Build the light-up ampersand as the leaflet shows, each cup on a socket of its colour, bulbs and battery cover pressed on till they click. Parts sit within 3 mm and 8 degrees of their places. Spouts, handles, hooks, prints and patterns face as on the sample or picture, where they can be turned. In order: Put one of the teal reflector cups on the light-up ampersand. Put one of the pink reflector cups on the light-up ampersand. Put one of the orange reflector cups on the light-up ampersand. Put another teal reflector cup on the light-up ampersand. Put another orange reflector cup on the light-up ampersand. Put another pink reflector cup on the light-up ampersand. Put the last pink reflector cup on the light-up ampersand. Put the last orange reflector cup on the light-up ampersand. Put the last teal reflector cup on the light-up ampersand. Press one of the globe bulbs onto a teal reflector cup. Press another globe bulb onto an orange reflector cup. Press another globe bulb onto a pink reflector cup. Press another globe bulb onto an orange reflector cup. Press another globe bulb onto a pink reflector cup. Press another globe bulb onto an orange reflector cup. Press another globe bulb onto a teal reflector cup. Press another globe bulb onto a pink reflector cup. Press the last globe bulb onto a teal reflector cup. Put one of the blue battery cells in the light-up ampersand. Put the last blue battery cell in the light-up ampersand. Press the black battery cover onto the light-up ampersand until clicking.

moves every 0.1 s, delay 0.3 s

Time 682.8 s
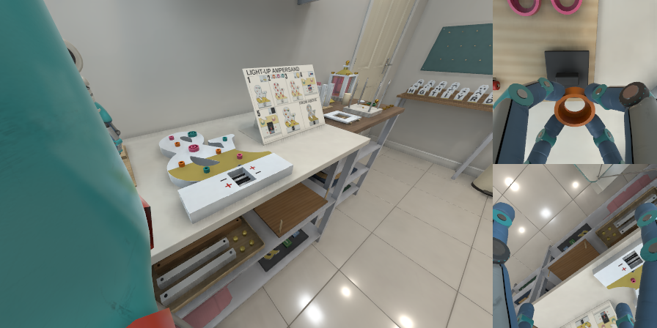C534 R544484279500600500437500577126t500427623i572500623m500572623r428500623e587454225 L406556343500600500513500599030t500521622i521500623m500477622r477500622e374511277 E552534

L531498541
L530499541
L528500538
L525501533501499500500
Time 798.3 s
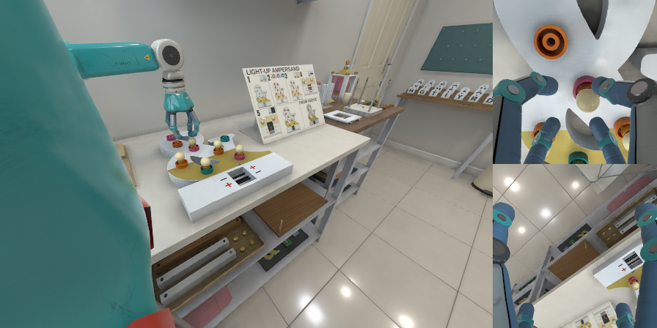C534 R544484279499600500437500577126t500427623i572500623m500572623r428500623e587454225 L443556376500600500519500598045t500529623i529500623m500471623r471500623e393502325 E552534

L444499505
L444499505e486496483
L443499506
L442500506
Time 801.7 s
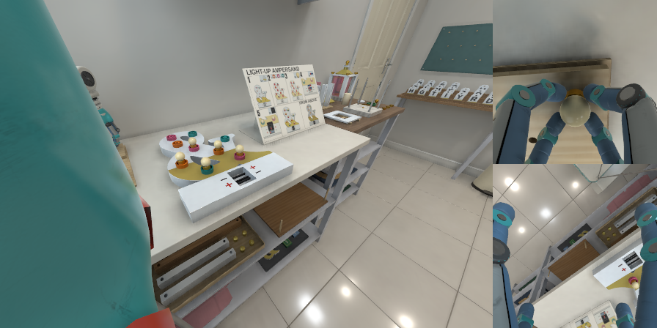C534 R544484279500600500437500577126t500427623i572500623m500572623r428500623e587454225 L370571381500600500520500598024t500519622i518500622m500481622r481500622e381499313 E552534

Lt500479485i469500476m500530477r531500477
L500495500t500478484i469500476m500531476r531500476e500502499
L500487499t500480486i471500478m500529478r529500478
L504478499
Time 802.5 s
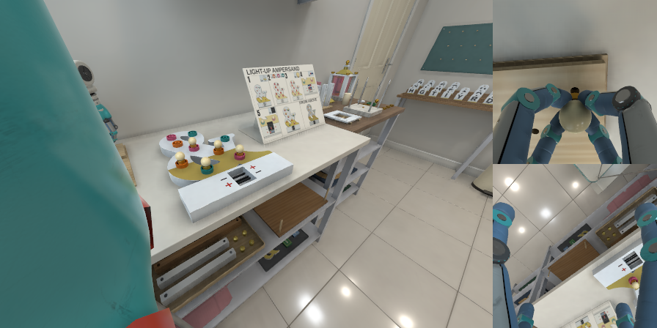C534 R544484279500600500437500577126t500427623i572500623m500572623r428500623e587454225 L371566381500600500520500598013t500513620i513500620m500486620r486500620e380497312 E552534

L553489499e505504505
L554496499
L554499498
L553499498
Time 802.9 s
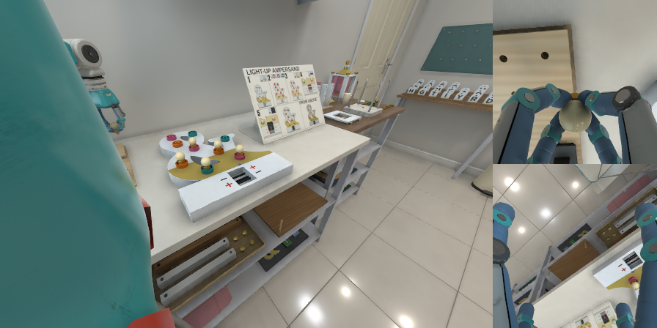C534 R544484279500600500437500577126t500427623i572500623m500572623r428500623e587454225 L385555381499600500519500598013t500513620i513500620m500486620r486500620e377493311 E552534

L554499499
L551499499
L547500499
L538503499500499500500e517510514
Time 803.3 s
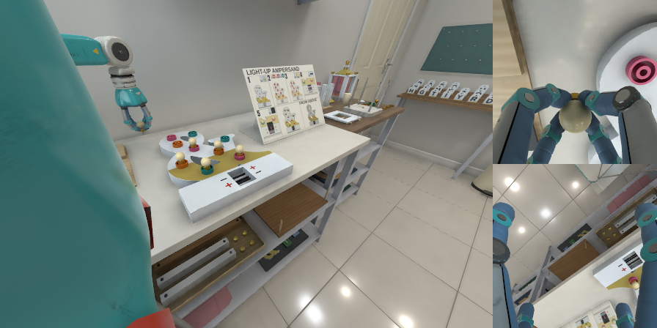C534 R544484279500600500437500577126t500427623i572500623m500572623r428500623e587454225 L409555381499600500520500598013t500513620i513500620m500486620r486500620e382496315 E552534

L528505499
L517505499
hold
hold
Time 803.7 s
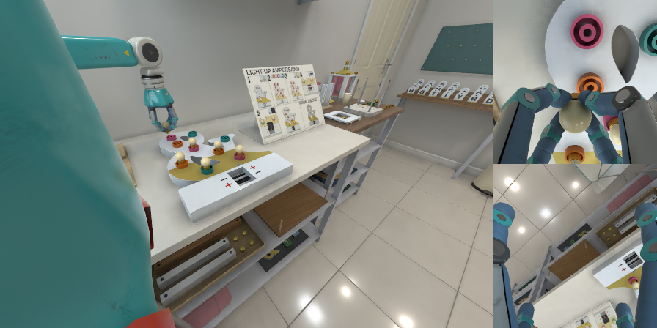C534 R544484279500600500437500577126t500427623i572500623m500572623r428500623e587454225 L429556382499600500519501598013t500513620i513500620m500486620r486500620e389498323 E552534

hold
L500499500m500528479r529500477
L500501500
L499510501
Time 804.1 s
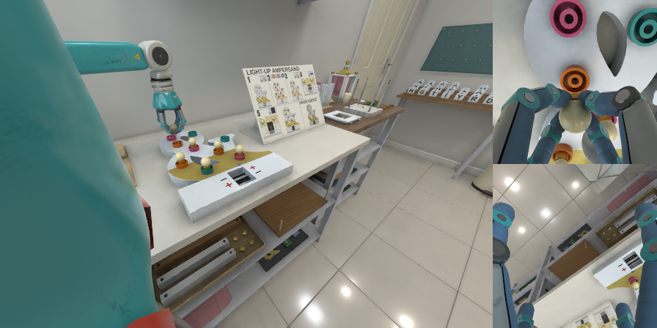C534 R544484279500600500437500577126t500427623i572500623m500572623r428500623e587454225 L434557381499600499519501598013t500513620i513500620m500486620r486500620e391500324 E552534

L497519502
L498521501
L499518500
L500513500
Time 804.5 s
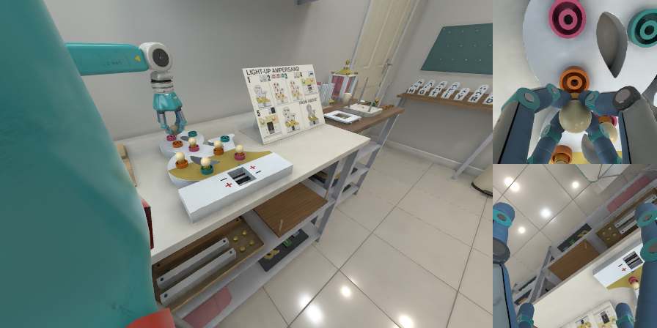C534 R544484279499600500437500577126t500427623i572500623m500572623r428500623e587454225 L433559382499600499519501598013t500513620i513500620m500486620r486500620e391501324 E552534

L500510500
L499512499
L499515499
L499515499
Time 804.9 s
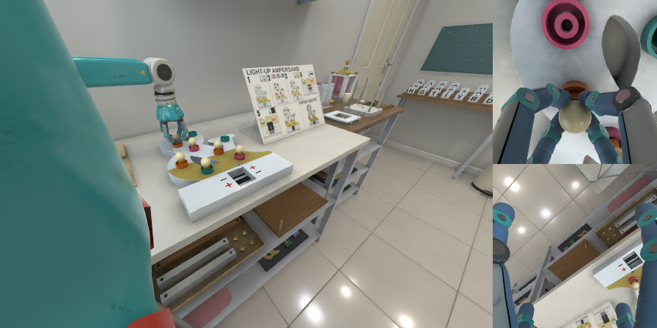C534 R544484279499600500437500577126t500427623i572500623m500572623r428500623e587454225 L433567382499600500519501598013t500513620i513500620m500486620r486500620e393504324 E552534

hold
hold
L499506499t500490494i484500491m500516491r516500491
L499500499t500500501i499500500m500501500r501500500
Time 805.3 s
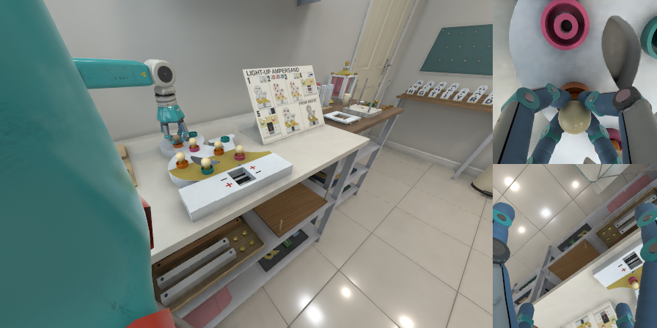C534 R544484279499600500437499577126t500427623i572500623m500572623r428500623e587454226 L433567383499600501519500598013t500513620i513500619m500486619r486500619e393505325 E552534

L500498499t500501500i501500500m500499500r499500500
Lt500502500i502500500m500498500r498500500
Lt500503500i503500500m500497500r497500500
Lt500509501i509500501m500491501r491500501
Lt500513502i514500502m500488502r488500502
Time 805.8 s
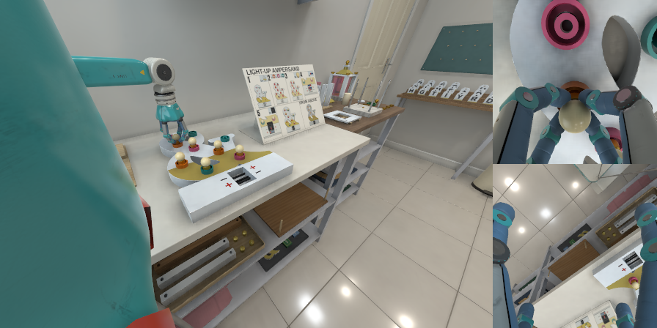C534 R544484279499600500437500577126t500427623i572500623m500572623r428500623e587454225 L433567382499600500519501598017t500515621i515500621m500484620r484500620e393504324 E552534

L499496500i511500502m500490502r490500502
L499490500m500493502
L498483499i503500501r497500501e497496499
L491477497r498500501
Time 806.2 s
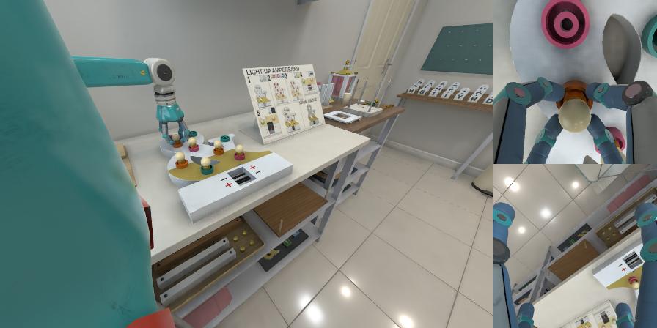C534 R544484279499600500437500577126t500427623i572500623m500572623r428500623e587454225 L433567382499600499519501598036t500525622i524500622m500476621r476500621e393504324 E552534

L481476495
L466482493
L454490490i501500500
L448495489
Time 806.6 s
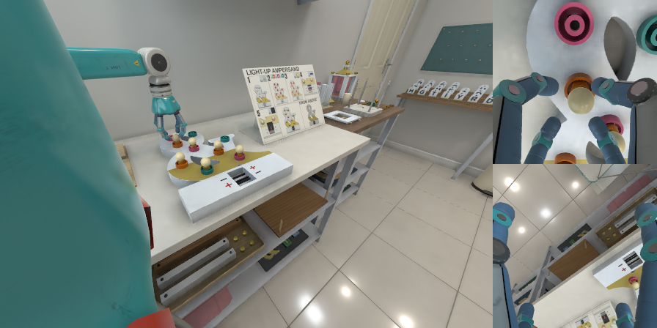C534 R544484279499600500437500577126t500427623i572500623m500572623r428500623e587454225 L430560381499600499519501598044t500529623i529500623m500471623r471500623e391502323 E552534

L447498489500501500500m500499500
L448499489
L448499489
L447499489e487498477
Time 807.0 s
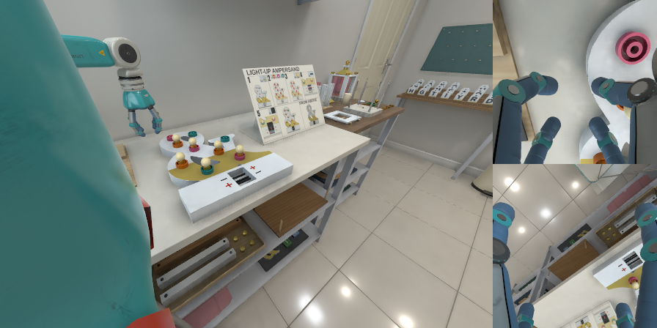C534 R544484279499600500437500577126t500427623i572500623m500572623r428500623e587454225 L411556377500600500519500598044t500529623i529500623m500471623r471500623e381496314 E552534

L447499490
L447500490
L447500489
L448500489
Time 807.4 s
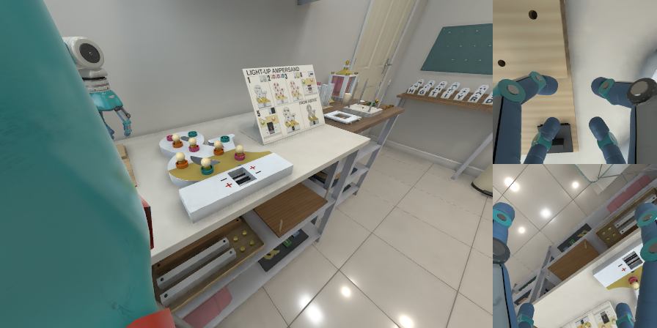C534 R544484279499600500437500577126t500427623i572500623m500572623r428500623e587454225 L388556372500600500519500598045t500529623i530500623m500470623r471500623e374494304 E552534

L449500490
L452503491
L458505492
L469508494
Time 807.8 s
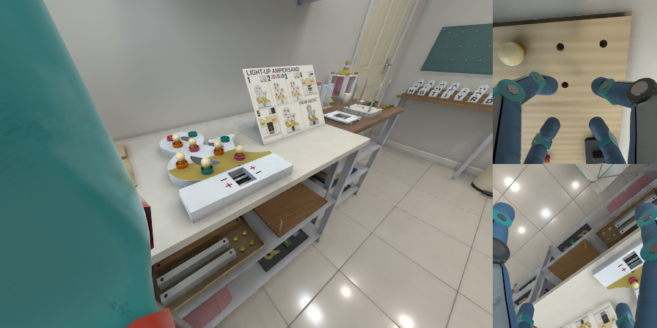C534 R544484279499600500437500577126t500427623i572500623m500572623r428500623e587454225 L365556367500600500519500598045t500529623i530500623m500470623r471500623e370492297 E552534

L481510497500500500500
L491507499
hold
hold
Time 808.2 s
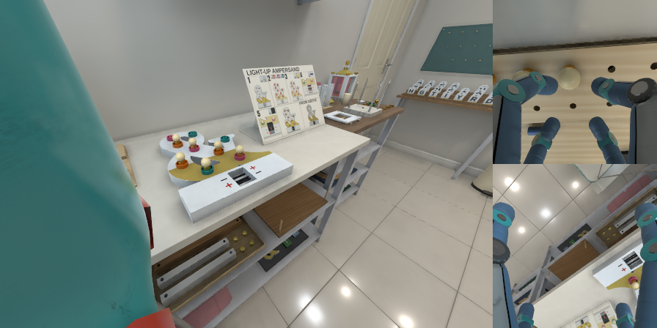C534 R544484279500600500437500577126t500427623i572500623m500572623r428500623e587454225 L349559364500600500519500598045t500529623i530500623m500470623r471500623e370491296 E552534

hold
L499507501i499500500m500501500r501500500
L499516502t500493498i488500497m500512497r512500497
L499520502t500498500i497500500m500503500r503500500e507515505
L499519500t500493498i490500497m500510497r510500497
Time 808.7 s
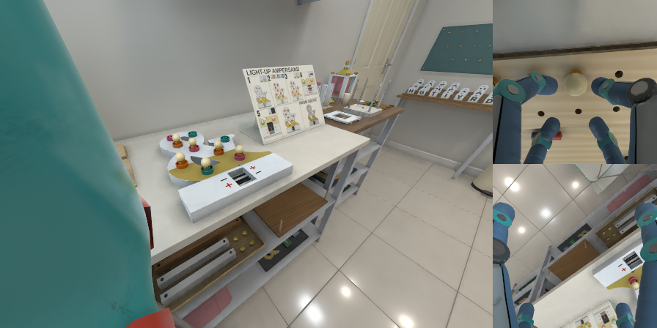C534 R544484279500600500437500577126t500427623i572500623m500572623r428500623e587454225 L348560363500600500519500598045t500529623i530500623m500470623r471500623e370492297 E552534

L500515500t500484494i478500490m500522490r522500490
L500510500t500498500i496500499m500505499r505500499
L500505500t500505502i508500503m500493503r492500503
Lt500510505i512500505m500488505r488500505
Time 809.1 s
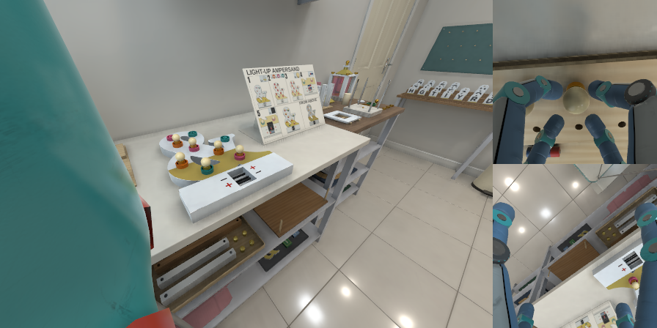C534 R544484279499600500437500577126t500427623i572500623m500572623r428500623e587454225 L348568364500600499519501598035t500525622i524500622m500476622r477500622e373497299 E552534

Lt500506503i511500504m500488504r488500504
Lt500502501i504500501m500495501r495500501
Li500500499m500500499r500500499
Li498500499m500502499r502500499
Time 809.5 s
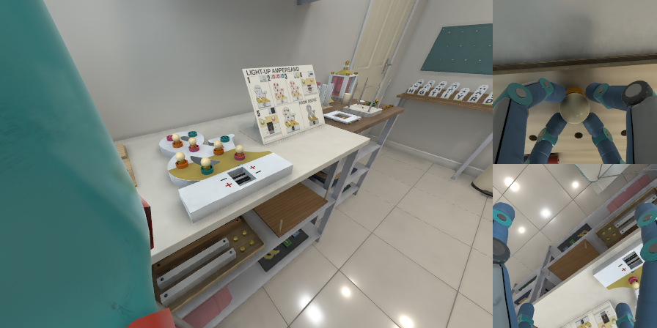C534 R544484279499600500437500577126t500427623i572500623m500572623r428500623e587454225 L348571364500600499519501598033t500524622i523500622m500478622r478500622e374498300 E552534

L499499500i499500500
L499499499
L499498499
hold
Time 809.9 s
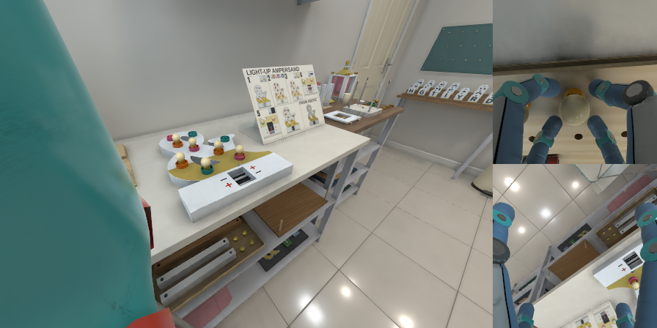C534 R544484279500600500437500577126t500427623i572500623m500572623r428500623e587454225 L348571364500600499519501598039t500526623i526500623m500473623r473500623e374498300 E552534

hold
hold
Lt500491500i491500500m500508500r508500500
Lt500488500i488500500m500511500r512500500
Lt500493500i493500500m500507500r507500500
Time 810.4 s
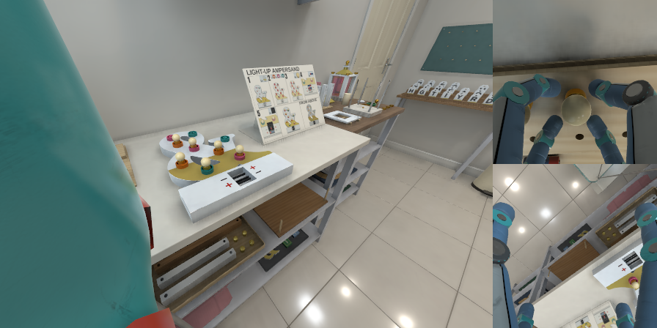C534 R544484279500600500437500577126t500427623i572500623m500572623r428500623e587454225 L347571364500600499519501598038t500526623i526500623m500474623r474500623e374498300 E552534

Lt500492496i487500495m500512495r512500495
Lt500482490i475500485m500525485r525500485
Lt500474482i465500472m500536473r535500473
L500495500i468500474r533500474
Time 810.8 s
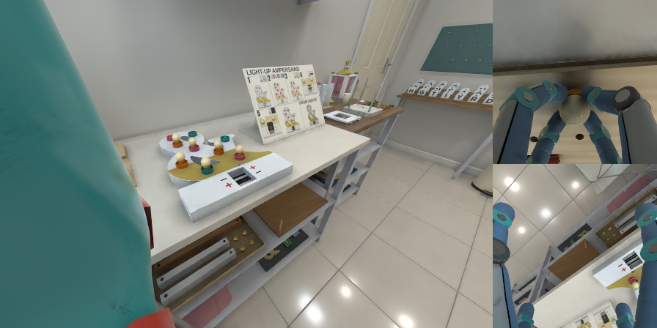C534 R544484279500600500437500577126t500427623i572500623m500572623r428500623e587454225 L347571364500600499519501598023t500517624i518500624m500481623r482500624e374498300 E552534

L500487499
L503477500m500531476
L507467501
L518463503
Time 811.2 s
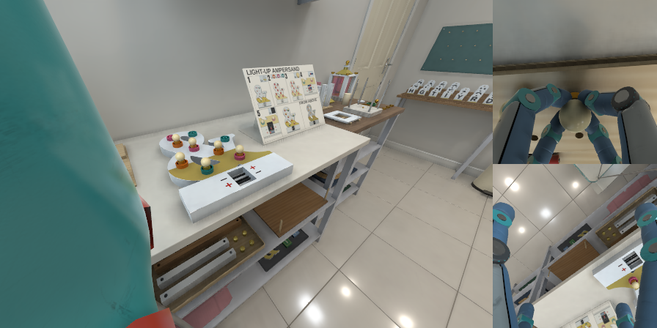C534 R544484279500600500437500577126t500427623i572500623m500572623r428500623e587454225 L347570364500600499519501598013t500513621i513500621m500486621r486500621e374498300 E552534

L532465505
L543474508e498493499
L549484510e502500505
L552493511
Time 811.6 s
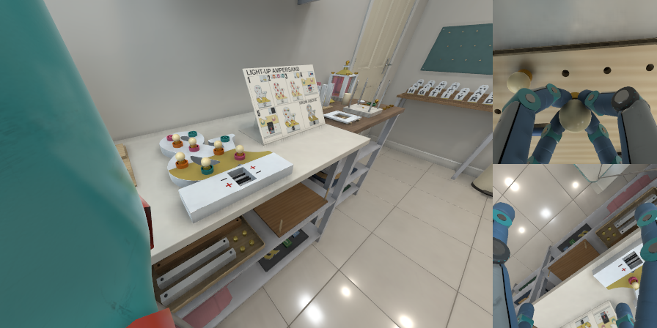C534 R544484279500600500437500577126t500427623i572500623m500572623r428500623e587454225 L353556365499600500519500598013t500513621i513500621m500486621r486500621e370491297 E552534

L554497511
L554499511
L553499511
L553499511
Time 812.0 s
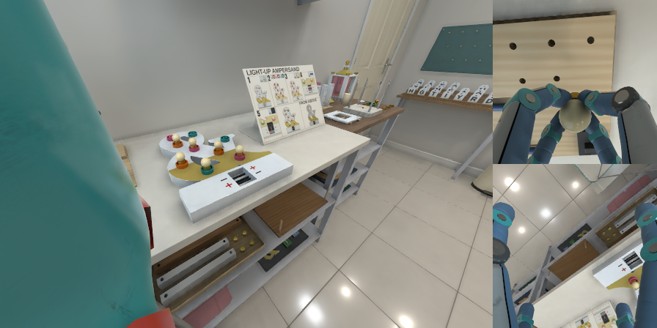C534 R544484279500600500437500577126t500427623i572500623m500572623r428500623e587454225 L374551370499600500519500598013t500513621i513500621m500486621r486500621e370489298 E552534

L553499511e515507523
L553499511e517507525
L552498511e519505527
L552498511e521504527
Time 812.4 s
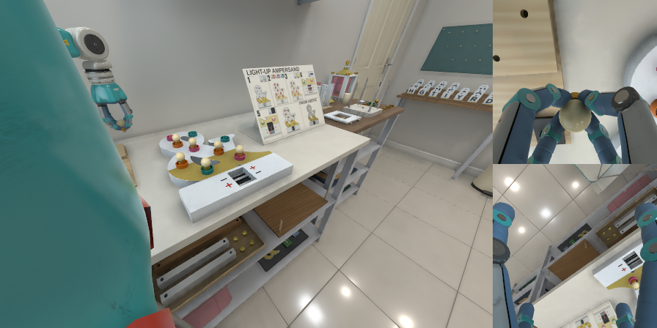C534 R544484279500600500437500577126t500427623i572500623m500572623r428500623e587454225 L398551376499600499519501598013t500513621i513500621m500486621r486500621e375491307 E552534

L552498511e524505527
L552498511e528507528
L552499511
L552499512
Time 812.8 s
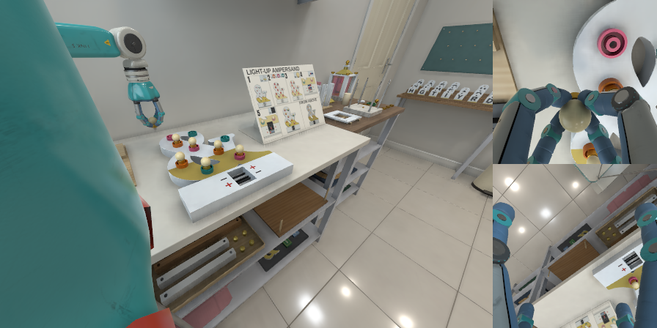C534 R544484279500600500437500577126t500427623i572500623m500572623r428500623e587454225 L421551381500600499520501598013t500513621i513500621m500486621r486500621e383493318 E552534

L552498512501499500500
L552498512
L553500511e543514521
L550502511500500499500e543515517
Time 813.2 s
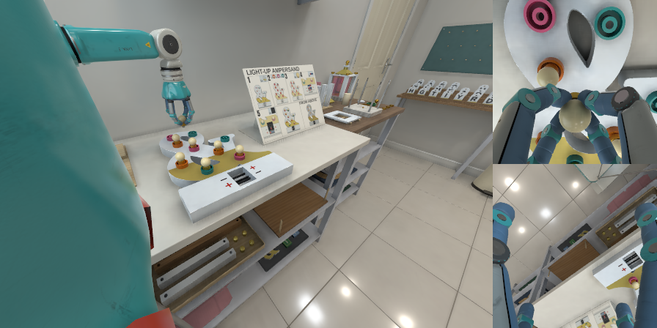C534 R544484279500600500437500577126t500427623i572500623m500572623r428500623e587454225 L444551387499600499520501598013t500513621i513500621m500486621r486500621e396495330 E552534

L546506510i469500476
L536510508
L523513505
L511511502
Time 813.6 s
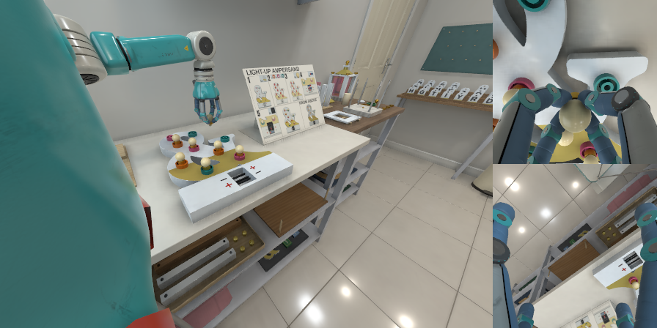C534 R544484279500600500437500577126t500427623i572500623m500572623r428500623e587454225 L466552392499600499519501598013t500513621i513500621m500486621r486500621e413500340 E552534

L503505500
hold
hold
L500509499
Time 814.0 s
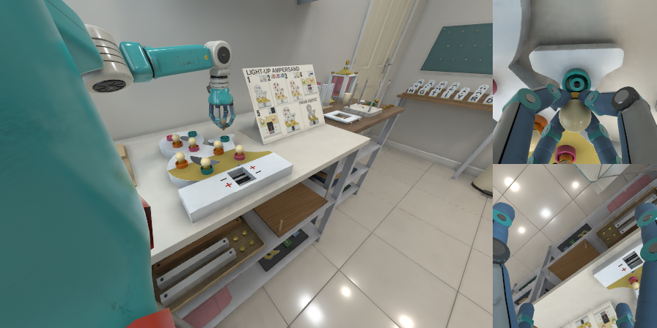C534 R544484279499600500437500577126t500427623i572500623m500572623r428500623e587454225 L475558394499600499519501598013t500513621i513500621m500486621r486500621e424504343 E552534

L501519499
L501522499
L500518500
L499513500
